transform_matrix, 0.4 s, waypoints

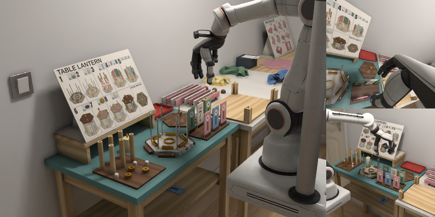R 489 -167 268, -1 -1 -100, 86 -51 0, 74, tips 22 15 177, 34 109 178, 9 111 178, -14 57 94, -30 55 85. Base. Camera -338 1160 720, 58 -73 -35, -79 -61 -3
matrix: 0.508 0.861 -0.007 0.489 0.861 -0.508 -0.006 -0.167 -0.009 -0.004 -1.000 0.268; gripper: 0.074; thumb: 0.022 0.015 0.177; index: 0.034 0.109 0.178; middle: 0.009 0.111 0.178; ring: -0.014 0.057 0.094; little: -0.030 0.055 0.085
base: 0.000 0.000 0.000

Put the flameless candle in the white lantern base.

matrix: 0.704 0.710 0.000 0.531 0.710 -0.704 0.003 -0.095 0.002 -0.002 -1.000 0.257; gripper: 0.058; thumb: 0.022 0.024 0.177; index: 0.033 0.108 0.178; middle: 0.009 0.108 0.178; ring: -0.014 0.058 0.094; little: -0.029 0.055 0.085
